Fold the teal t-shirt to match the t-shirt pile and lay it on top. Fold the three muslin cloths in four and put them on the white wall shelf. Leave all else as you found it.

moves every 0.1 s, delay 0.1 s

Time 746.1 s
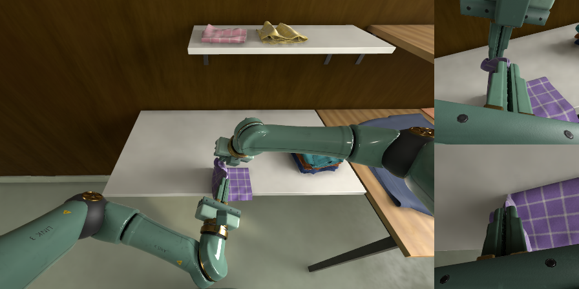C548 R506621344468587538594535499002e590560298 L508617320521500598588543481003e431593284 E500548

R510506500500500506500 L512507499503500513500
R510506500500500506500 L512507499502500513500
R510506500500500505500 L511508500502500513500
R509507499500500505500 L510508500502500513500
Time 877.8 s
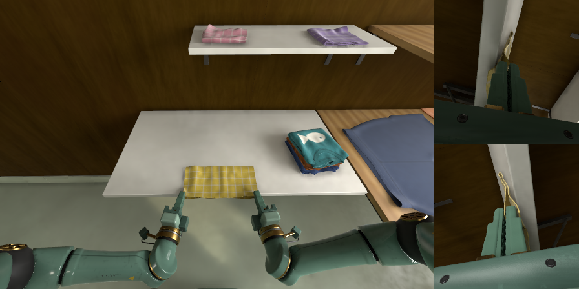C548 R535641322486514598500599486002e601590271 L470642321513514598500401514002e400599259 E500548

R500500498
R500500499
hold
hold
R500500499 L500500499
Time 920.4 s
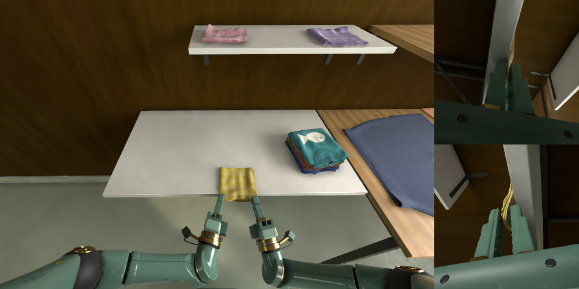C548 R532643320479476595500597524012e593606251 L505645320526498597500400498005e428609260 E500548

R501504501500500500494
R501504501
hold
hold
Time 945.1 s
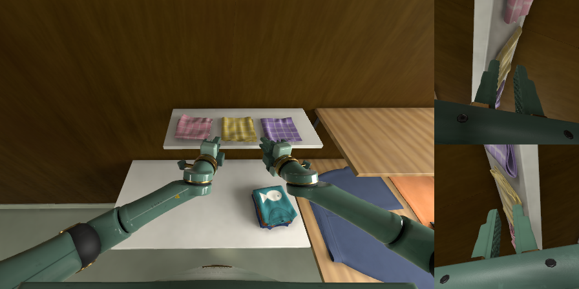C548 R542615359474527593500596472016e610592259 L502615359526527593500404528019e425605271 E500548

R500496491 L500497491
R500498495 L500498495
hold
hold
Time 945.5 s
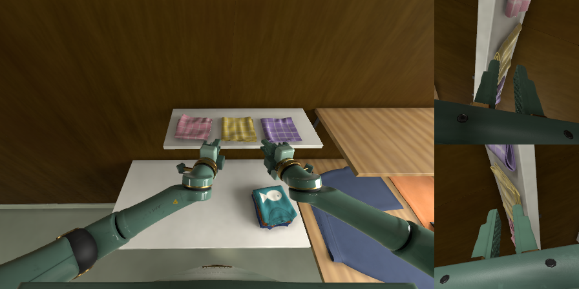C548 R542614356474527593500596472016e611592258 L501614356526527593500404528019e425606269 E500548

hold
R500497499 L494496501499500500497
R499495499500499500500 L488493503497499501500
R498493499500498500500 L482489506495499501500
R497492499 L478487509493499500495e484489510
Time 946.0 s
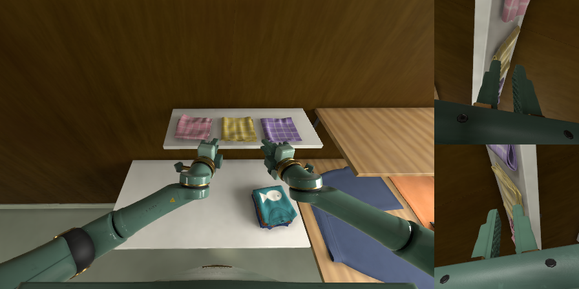C548 R542613356473527593500596472016e612591258 L498613357525529592500405530016e422604270 E500548

R497491499500498501500 L475486511493498500500e483487512
R495492499500498501500 L475487511493498501500e485488511
R494493499500498501500 L478489511493499501500
R494493500500498501500 L479491513493499501497
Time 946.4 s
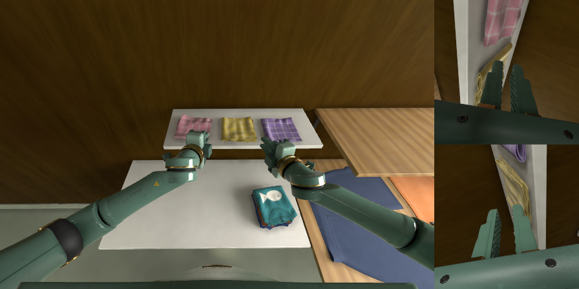C548 R540610356471527592500596472016e613590259 L488607361523539589500408540011e415599275 E500548

R494494500500497501500 L480494514492498501500
R493495501500497501500 L481497515492498501500
R490496503499496501500 L482499518491499501500
R486495506499496501500 L482499521490499500500
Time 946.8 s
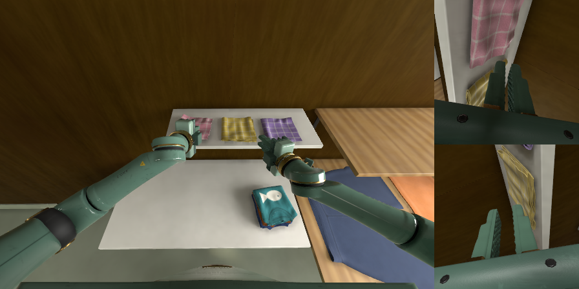C548 R537608356467526591500596472016e612589261 L481605368521549585501413549006e412594279 E500548

R483495508498496501500 L481499524490499500500
R481496510498496501500 L482499525490499500503
R480496512498496501500 L483499526490499501503
R480497513498496501500 L484499526490499501492
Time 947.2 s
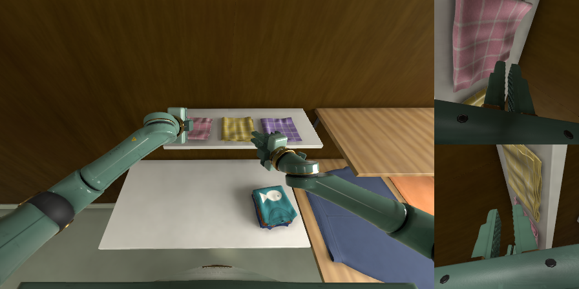C548 R530606360461528588500595470016e609588268 L473605378520560577500421562008e412587287 E500548

R480497513498496502500 L486499526490499501500
R480497512499496502500 L487499525490500500500
R481498511499496501500 L490499522490500500500
R483498510498496501500 L491499519490499500500
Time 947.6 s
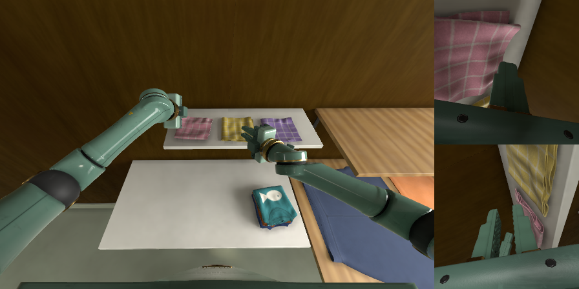C548 R522605365456529585500595468016e604588275 L468605389519571568501431572000e416579295 E500548

R487499508498496501500 L494500515492499501500
R490499506499497501500 L496502512495500501500
R491500504500497501500 L498506509
R492499504 L498509507
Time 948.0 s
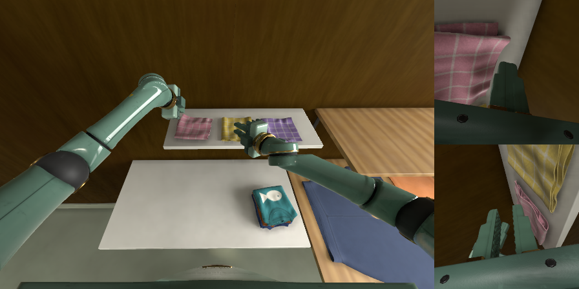C548 R516605369451530582500594466016e601586279 L465606395518578560501439579000e421574299 E500548

R494500503500498501500 L499510504
R496500501 L499508503
R499500500 L499505501
hold
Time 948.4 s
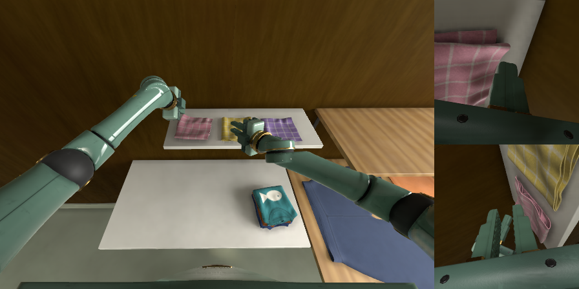C548 R514605370449529581500594466016e600586281 L465610397518578560501439579000e423575300 E500548

hold
hold
hold
L500501501
L500503503
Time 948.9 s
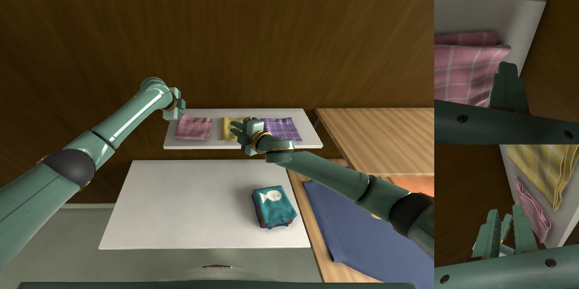C548 R514605370449529581500594466016e600586281 L465611397518578560501439579000e423575300 E500548

L500504503
L500504503
L499504503500499500500
L499504503
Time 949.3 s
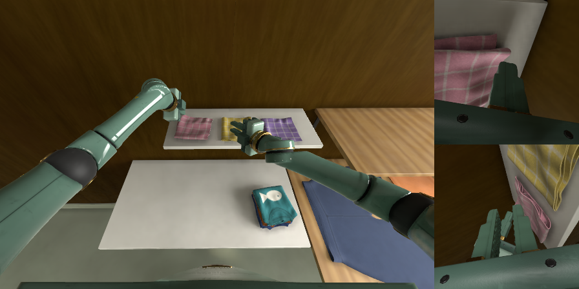C548 R514605370449529581500594466016e600586281 L465613399517578560501439579000e424574300 E500548

L499504503
L500504502
L500504501
L500505501
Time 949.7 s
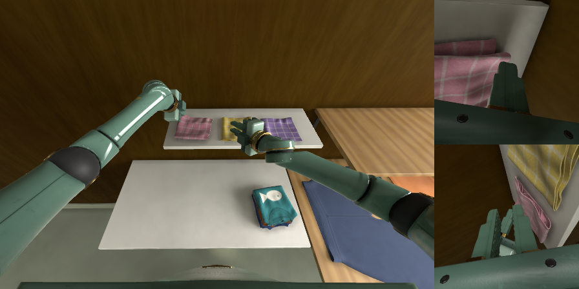C548 R514605370449529581500594466016e600586281 L464614400517578560500439579000e426574301 E500548

L500505500
L500505500
L500504500
L500504500
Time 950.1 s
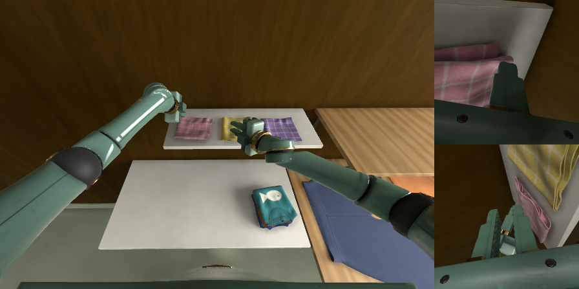C548 R514605370449529581500594466016e600586281 L465617401517578560500439579000e427575301 E500548

L500504499
L500505499
L500505499
L500504500
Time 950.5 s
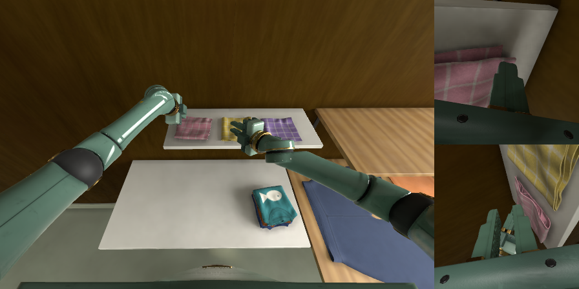C548 R514605370449529581500594466016e600586281 L465619400517578560500439579000e427575300 E500548

L500504500
L500504500
L500504499
L499506499
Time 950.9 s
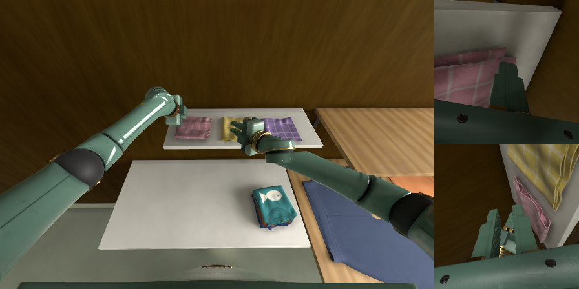C548 R514605370449529581500594466016e600586281 L465620401517577561500438579000e427575301 E500548

L500500500
hold
hold
hold
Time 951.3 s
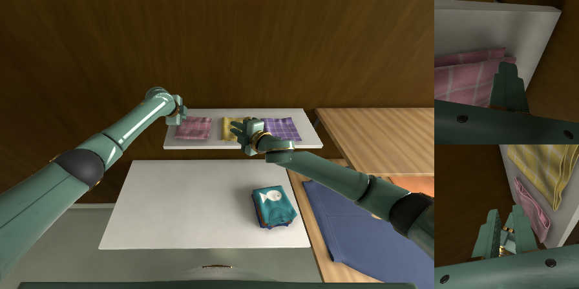C548 R514605370449529581500594466016e600586281 L465620401517578561500438579000e427575300 E500548

hold
hold
L500498500
R501499499 L500495499
R502498496 L500491499
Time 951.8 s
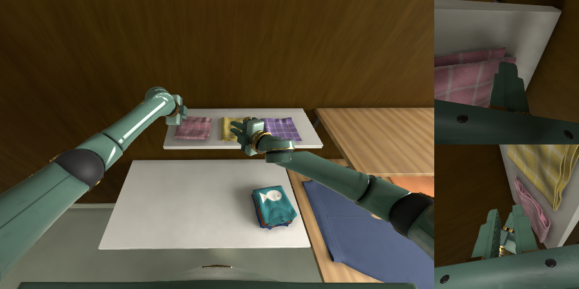C548 R514605370449529581500594466016e600586281 L465619401517578560500439579000e427575300 E500548

R504497494500500500505 L500487500501500499510
R506497492500501500500 L499485499501500499507
R508497491499502499508 L499484498502500500500
R511496489498503499500 L499480493504500500504
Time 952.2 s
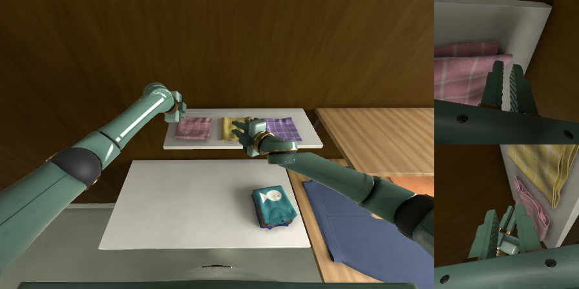C548 R516604368450529581500594466029e602586279 L464614400518577561500438578004e425575300 E500548

R516495487497504498509 L498477487505500500518
R520494483497505498500 L497476480506500500500
R522494481497505498509 L496477476506500500510
R523495481497505498500 L495483474506501500500
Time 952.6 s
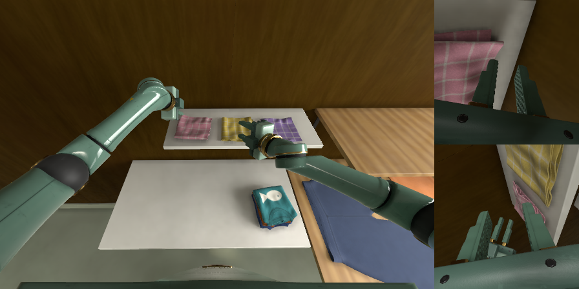C548 R523602362455534583500592462047e609584274 L464605394517572567500432573032e415578295 E500548

R524496483497505498509 L495489473505501500512
R523497484496504498500 L494494472504500500500
R522497484496504498510 L493497472504500500512
R523496484496505497500 L492498471504500500500
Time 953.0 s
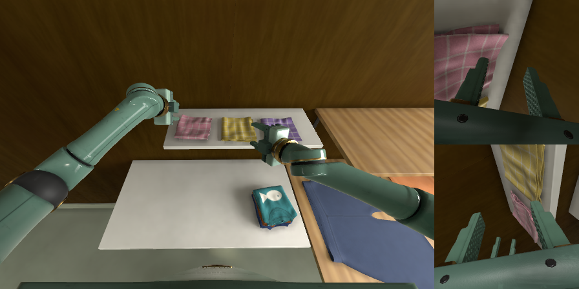C548 R533600354462539583500590457066e616580268 L461601383518567572500427568055e406582288 E500548

R524497483496505497510 L490499469503500499512
R524498483496504497500 L488499467503500499500
R524498484496504498510 L487499466503500500512
R524497484496505498500 L486499464503500500500
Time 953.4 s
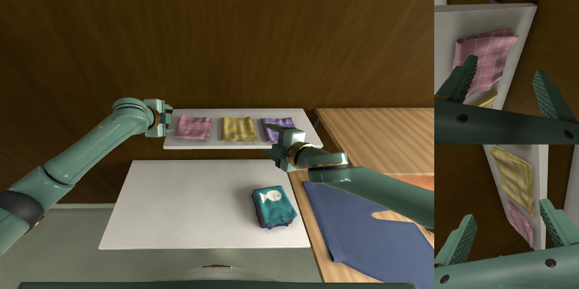C548 R543599348469545583501588452086e623575263 L457600370518563575500423564079e396585278 E500548

R525498484496505497509 L485499463503500500512
R525499484496504497500 L483500461503500500500
R526498484496504497510 L482500459503500500512
R527498484496505497500 L481500457503500500500
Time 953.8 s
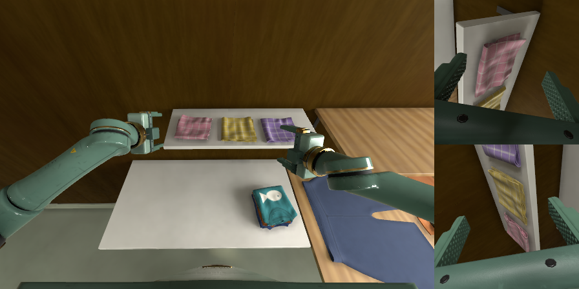C548 R553599341475551582500585447105e629568256 L450600354518560578500420561103e385584264 E500548

R526499484496505497505 L481500457503500500506
R521500486497504498500 L483500464502500500500
R516500491498502499500 L487500473501500500500
R509500496 L493500486501500500500
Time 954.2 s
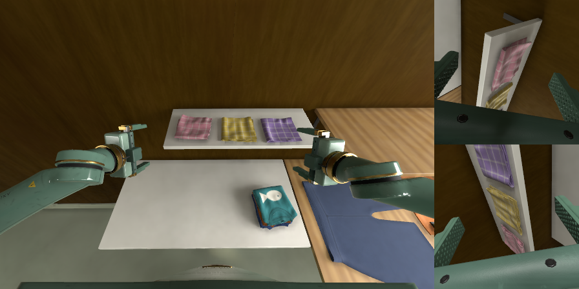C548 R563598335482555581500583444110e634560251 L443600338518557581500418558110e374577251 E500548

R504500499499501500500
hold
hold
hold
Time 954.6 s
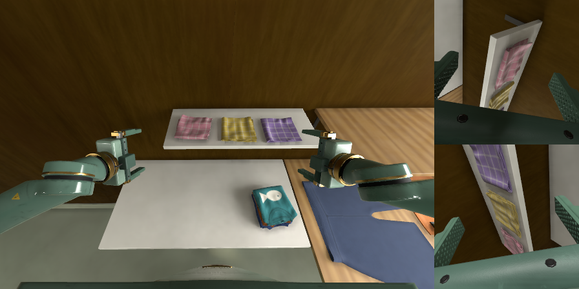C548 R565598334483556581499582443110e634559250 L442600336518556581500418557110e373576250 E500548

hold
hold
hold
hold
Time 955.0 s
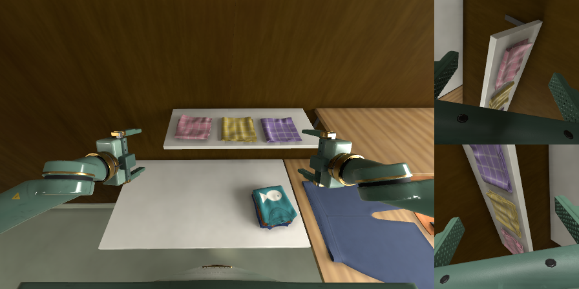C548 R565598334483556581499582443110e634559250 L442600336518556581500418557110e374576250 E500548

hold
hold
hold
hold
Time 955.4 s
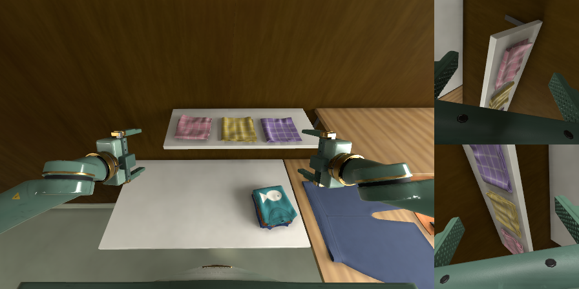C548 R565598334483556581499582443110e634559250 L442600336518556581500418557110e374576250 E500548

hold
hold
hold
hold
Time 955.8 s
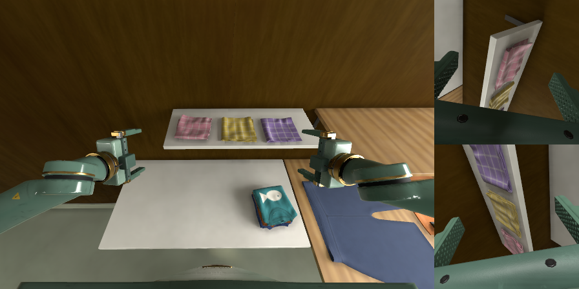C548 R565598334483556581499582443110e634559250 L442600336518556581500418557110e374576250 E500548

done
